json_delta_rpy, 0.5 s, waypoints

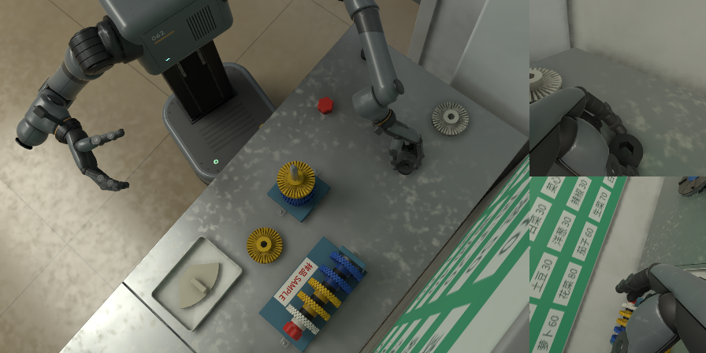R 379 -307 390, 64 77 6, 74 -59 -34, 96, tips 17 -13 122, 29 106 123, 6 107 125, -18 107 121. L 692 316 12, 56 -37 -74, -47 -88 9, 24, tips 18 -17 124, 26 -71 126, 6 -44 74, -13 -40 66. Base. Camera 978 -137 1534, -31 7 -95, 55 82 -12

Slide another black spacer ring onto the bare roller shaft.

{"right": {"position": {"x": -0.1, "y": -0.1, "z": -0.6}, "rotation": {"roll": 0.0, "pitch": 0.1, "yaw": 0.0}}, "left": {"position": {"x": -8.1, "y": -19.9, "z": 60.7}, "rotation": {"roll": 0.2, "pitch": 0.1, "yaw": 0.1}, "grip": 0.08, "thumb": {"thumb_x": 0.2, "thumb_y": -5.7, "thumb_z": -1.7}, "index": {"index_x": -0.2, "index_y": 6.3, "index_z": -2.3}, "middle": {"middle_x": 0.0, "middle_y": -0.1, "middle_z": -4.7}, "ring": {"ring_x": 0.0, "ring_y": -0.1, "ring_z": -4.7}}, "base": {"forward": 0.2, "left": 0.0, "turn_left": 0.0}}
